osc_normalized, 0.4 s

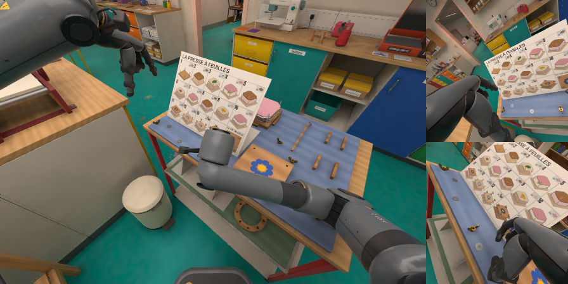R 484 -19 52, 1 -1 -100, 98 -21 1, 17, tips 17 23 107, 26 70 109, 6 44 75, -13 40 67. L 557 192 312, 0 1 -100, -98 19 0, 71, tips 17 13 122, 29 -106 123, 6 -44 75, -13 -40 67. Base. Head 0 47. Camera 130 0 520, 68 -1 -73, -1 -100 0

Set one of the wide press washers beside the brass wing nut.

[0.004, 0.033, -0.001, 0.005, 0.010, -0.035, 0.64, 0.000, 0.000, 0.000, 0.000, 0.000, 0.000, 0.000, 0.000, 0.000, 0.000, 0.000, 0.000, 0.000, 0.000, 0.000, 0.000, 0.000, 0.000, -0.48, 0.000, 0.000, 0.000, 0.000, 0.000, 0.000, 0.000, 0.000, 0.000, 0.000, 0.000, 0.000, 0.000, 0.000, 0.000, 0.000, 0.000]
